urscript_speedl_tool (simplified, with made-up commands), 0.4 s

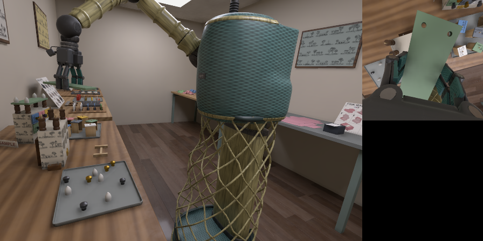R -467 82 808, -6 100 -1, 16 2 99, 73. Base. Camera 394, 2 25 97, 100 -6 0

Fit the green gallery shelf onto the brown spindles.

speedl(in_tool([0.112, -0.071, 0.015, -0.04, -0.06, 0.95]), a=5)
rq_move(112)
set_base([0.000, 0.000, 0.000])
